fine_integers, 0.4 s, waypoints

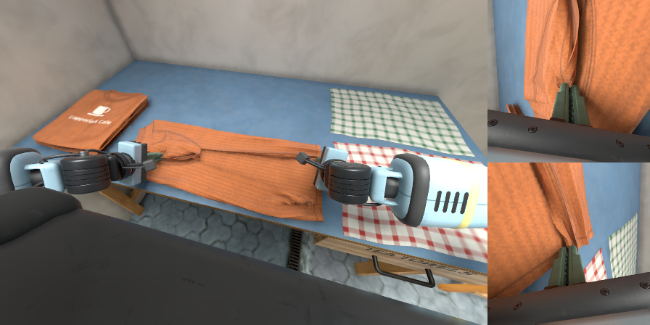R 558 -144 825, 74 1 -67, 67 -1 74, 3. L 447 374 825, 74 -1 -67, -67 1 -74, 3. Base. Head 14 54. Camera 200 18 1252, 56 14 -81, 25 -97 0
55792,-14371,82455,17371,17285,7734,258,44742,37432,82483,-17187,17324,-7727,343,0,0,0,2501,9506

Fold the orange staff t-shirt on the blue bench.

55598,-14419,82455,17375,17276,7731,571,44717,37446,82480,-17182,17325,-7729,17,14,0,0,2495,9481
